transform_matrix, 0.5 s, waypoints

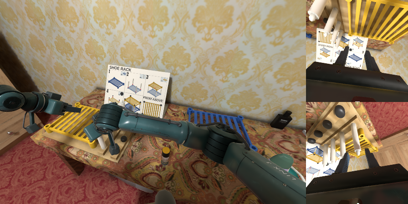R 424 244 174, 39 51 -76, -79 62 1, 46. L 499 384 217, 66 -22 -72, 32 95 0, 46. Base. Camera 116 7 564, 80 6 -60, 8 -100 0
right matrix: -0.474 -0.788 0.393 0.424 -0.598 0.616 0.513 0.244 -0.646 0.008 -0.763 0.174; gripper: 0.046
left matrix: -0.680 0.320 0.659 0.499 0.229 0.947 -0.224 0.384 -0.696 -0.001 -0.718 0.217; gripper: 0.046
base: 0.000 0.000 0.000

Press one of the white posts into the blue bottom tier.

right matrix: -0.474 -0.788 0.393 0.435 -0.599 0.615 0.513 0.258 -0.646 0.008 -0.763 0.143
